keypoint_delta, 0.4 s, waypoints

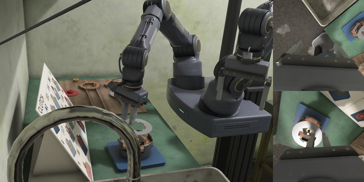R -1 481 952, -5 100 4, -76 -6 65, 25. L 319 332 812, 0 100 0, -88 0 48, 110. Base. Camera 611, 2 37 93, 100 -6 0

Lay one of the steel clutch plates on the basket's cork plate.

R500506500480498515519501482 L500500500 B500500500
